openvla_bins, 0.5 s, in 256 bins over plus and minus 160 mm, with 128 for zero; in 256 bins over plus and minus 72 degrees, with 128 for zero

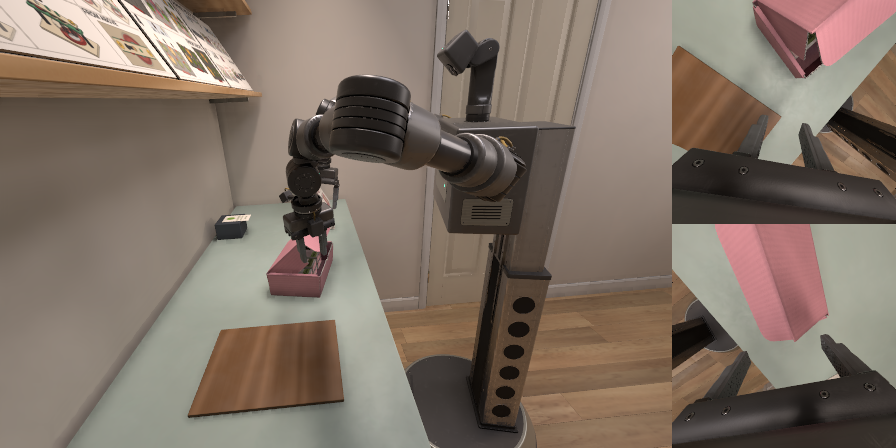R -57 -71 1052, -5 93 36, -97 -14 22, 98. L -56 73 780, 7 85 53, 86 -32 39, 44. Base. Camera 552, -5 -93 -37

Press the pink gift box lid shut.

104 157 85 131 119 127 254 128 128 128 128 128 128 102 128 128 128
